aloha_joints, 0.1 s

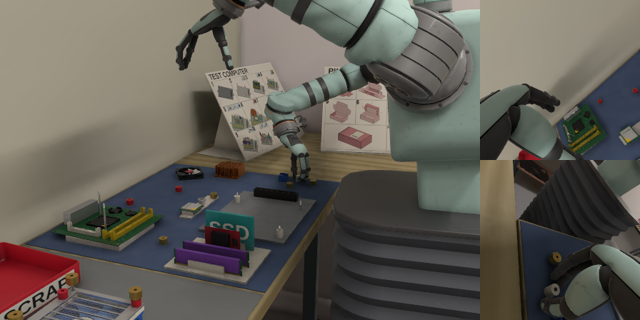R joints 28 77 -43 98 141 -98 -84, 327 -370 15, 0 0 -100, -63 77 -1, 25, tips 12 21 105, 20 58 105, 5 58 105. L joints 123 39 -84 104 112 -99 123, 461 -33 343, 0 0 -100, -100 0 0, 81, tips 13 10 103, 18 -89 104, 3 -90 105. Torso joints 254. Base. Camera 82 979 449, 28 -92 -27, -96 -29 0
[2.150, 0.680, -1.460, 1.807, 1.959, -1.725, 2.146, 1.00, 0.013, 0.010, 0.103, 0.018, -0.089, 0.104, 0.003, -0.090, 0.105, 0.483, 1.352, -0.752, 1.705, 2.459, -1.712, -1.462, 0.31, 0.012, 0.021, 0.105, 0.020, 0.058, 0.105, 0.005, 0.058, 0.105, 0.254, 0.000, 0.000, 0.000]

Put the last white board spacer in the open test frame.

[2.150, 0.680, -1.460, 1.806, 1.959, -1.725, 2.146, 1.00, 0.013, 0.010, 0.103, 0.018, -0.089, 0.104, 0.003, -0.090, 0.105, 0.483, 1.353, -0.752, 1.705, 2.459, -1.711, -1.461, 0.20, 0.012, 0.027, 0.105, 0.020, 0.054, 0.105, 0.005, 0.053, 0.105, 0.254, 0.000, 0.000, 0.000]
